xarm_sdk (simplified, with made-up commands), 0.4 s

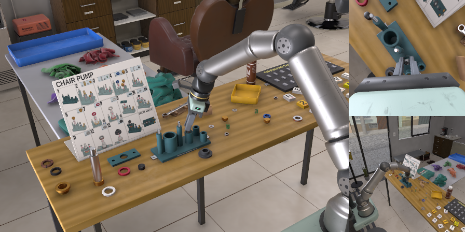R 654 125 82, 17 29 -94, 86 -50 0, 16. Base. Camera -423 766 861, 76 -41 -51, -51 -86 -6
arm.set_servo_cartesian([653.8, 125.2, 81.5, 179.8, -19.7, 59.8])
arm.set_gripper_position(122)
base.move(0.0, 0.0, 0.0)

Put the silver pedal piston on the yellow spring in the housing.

arm.set_servo_cartesian([653.9, 125.3, 80.5, 179.8, -19.7, 59.8])
arm.set_gripper_position(199)
base.move(0.0, 0.1, 0.0)
